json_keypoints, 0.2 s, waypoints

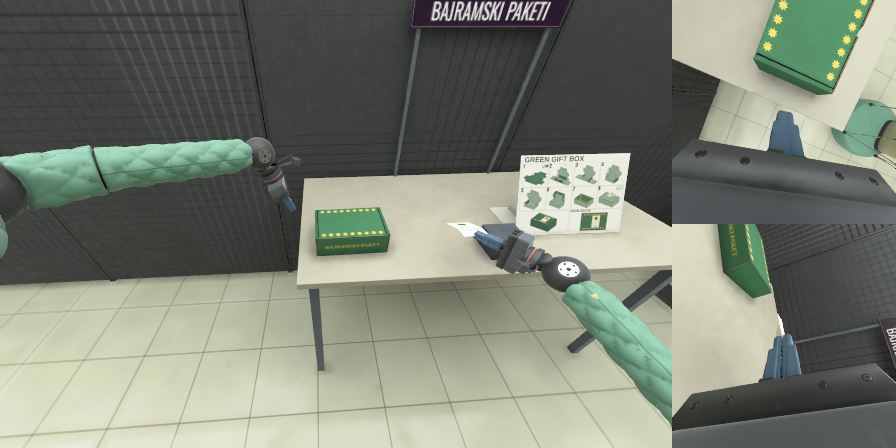R 672 -475 150, 81 57 -8, 9 0 100, 0. L 847 90 162, 6 -33 -94, -98 -18 0, 0. Base. Camera 146 -9 643, 78 -6 -62, -7 -100 0
{"right": {"points": [573.8, -544.1, 159.1, 670.7, -475.2, 139.8, 672.6, -475.2, 160.0]}, "left": {"points": [839.3, 130.2, 275.0, 836.7, 88.4, 162.1, 856.4, 92.1, 162.0]}, "base": [0.0, 0.0, 0.000]}

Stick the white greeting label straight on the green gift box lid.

{"right": {"points": [595.2, -489.6, 172.2, 691.5, -420.7, 150.4, 693.9, -420.6, 170.2]}, "left": {"points": [839.7, 130.4, 274.6, 837.1, 88.5, 161.7, 856.8, 92.2, 161.7]}}
